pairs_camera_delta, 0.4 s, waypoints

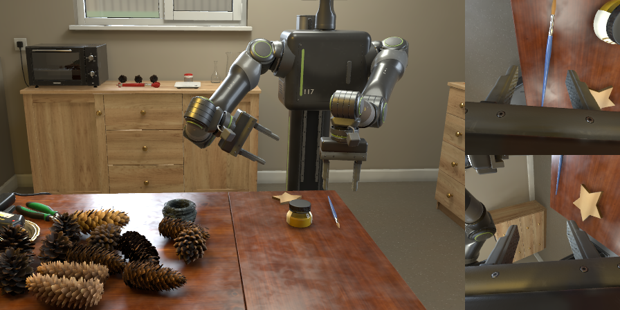R 93 -17 1270, 84 43 34, -49 86 13, 62. L 275 77 1222, -1 96 29, -100 -3 7, 62. Camera 498, 1 -96 -28

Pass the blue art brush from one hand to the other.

R: position x=+1 y=+6 z=+2 | L: position x=-1 y=+7 z=+2
